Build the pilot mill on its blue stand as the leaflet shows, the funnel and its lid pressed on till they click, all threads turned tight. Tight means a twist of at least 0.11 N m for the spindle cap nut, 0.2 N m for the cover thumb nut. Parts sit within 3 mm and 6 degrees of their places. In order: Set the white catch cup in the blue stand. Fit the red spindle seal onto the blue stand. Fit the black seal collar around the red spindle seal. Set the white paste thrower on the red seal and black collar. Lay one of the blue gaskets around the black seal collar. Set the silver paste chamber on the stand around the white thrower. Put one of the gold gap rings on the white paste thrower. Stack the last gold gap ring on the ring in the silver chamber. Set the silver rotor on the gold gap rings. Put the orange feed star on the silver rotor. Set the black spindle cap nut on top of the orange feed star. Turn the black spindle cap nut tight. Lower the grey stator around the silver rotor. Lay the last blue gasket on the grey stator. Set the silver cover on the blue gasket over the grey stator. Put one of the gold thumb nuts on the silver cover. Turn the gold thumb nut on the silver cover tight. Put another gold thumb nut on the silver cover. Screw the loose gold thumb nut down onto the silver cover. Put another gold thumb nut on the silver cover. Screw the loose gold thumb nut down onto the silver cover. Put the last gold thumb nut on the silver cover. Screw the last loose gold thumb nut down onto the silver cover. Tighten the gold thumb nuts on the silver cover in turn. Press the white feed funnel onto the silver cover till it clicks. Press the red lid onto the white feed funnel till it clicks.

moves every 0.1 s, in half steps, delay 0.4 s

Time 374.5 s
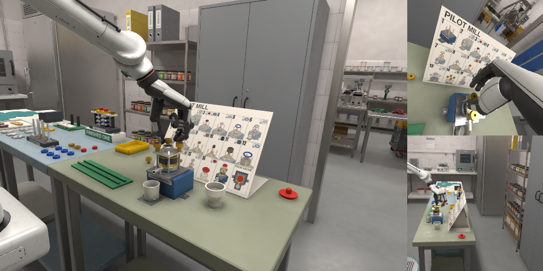C515 R474554436500600499586501551036t522536677i534593679m509593678r486557594l469556584e377451352

R536480489t489516497
R518474476t486509498
R481478466t495499500
R455490465t501494501
R450502479t503492502
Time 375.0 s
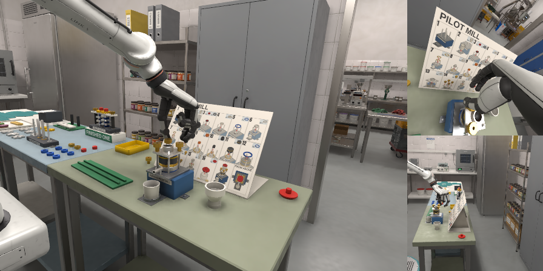C515 R480553441499600500587501550032t532540677i534593679m509593678r486557594l469556584e382451357

R460514495t503492502
R478528508t503491502
R500522518t501497500
R514512524t500500499
R520502524
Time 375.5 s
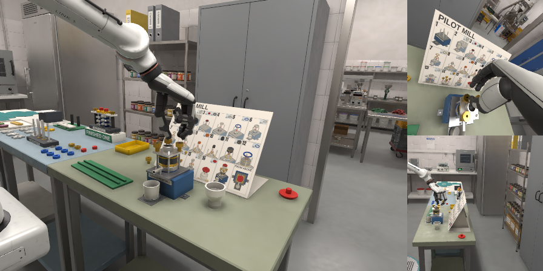C515 R476549434500600500586500551025t519547675i534593679m509593678r486557594l469556584e375451350

R522498522t500507499
R526498514t500512499
R532496504t498516498
R536492495t495518498
R538480489t490515497
